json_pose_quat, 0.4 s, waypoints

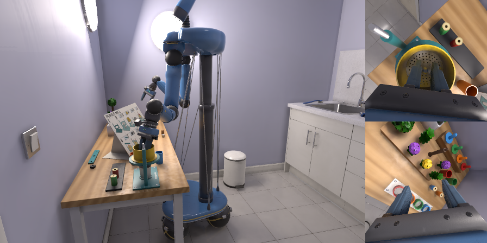R 439 -215 216, 50 0 -87, 85 -21 49, 70. L 140 745 134, 21 33 -92, 83 -55 -1, 24. Base. Camera -191 1641 526, 15 -96 -25, -99 -15 -2
{"right": {"position": [0.439, -0.215, 0.216], "rotation": [0.163, 0.750, 0.609, 0.200], "gripper": 0.070}, "left": {"position": [0.140, 0.745, 0.134], "rotation": [0.096, -0.863, -0.464, -0.173], "gripper": 0.024}, "base": [0.000, 0.000, 0.000]}

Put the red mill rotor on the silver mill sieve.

{"left": {"position": [0.135, 0.743, 0.201], "rotation": [0.113, -0.860, -0.469, -0.166], "gripper": 0.042}}
